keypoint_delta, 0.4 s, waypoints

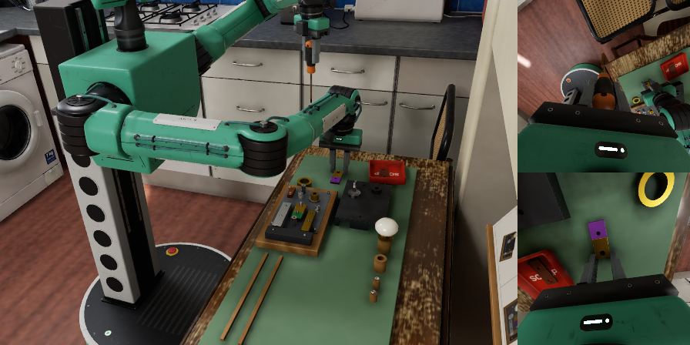R 195 696 1179, 0 100 1, -94 -1 33, 24. L 136 447 1421, 0 100 -1, 55 -1 -83, 31. Base. Camera 1469, -2 51 86, 100 5 0

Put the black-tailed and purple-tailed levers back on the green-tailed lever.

R495458491477500509523501493 L500500500483500525517499473 B500500500
